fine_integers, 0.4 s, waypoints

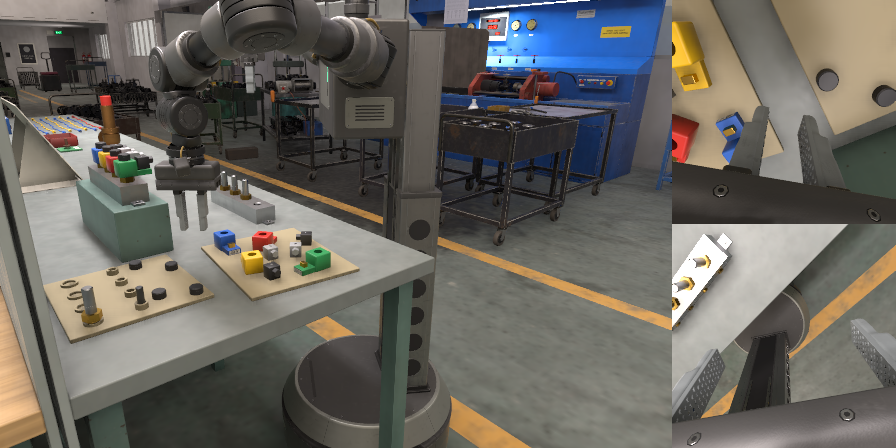R 334 -193 1163, 0 0 -100, 0 -100 0, 110. L 434 401 944, 0 -1 -100, 99 -15 0, 27. Base. Camera 269 1306 1253, -12 -94 -33, -99 13 0
33420,-19338,116302,-31386,-4,-33,11000,43376,40129,94375,23809,20427,-81,2706,0,0,0

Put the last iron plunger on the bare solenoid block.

33441,-19383,116281,-31390,-4,-30,11000,47834,52042,93450,17771,25875,-45,2706,3,0,-2
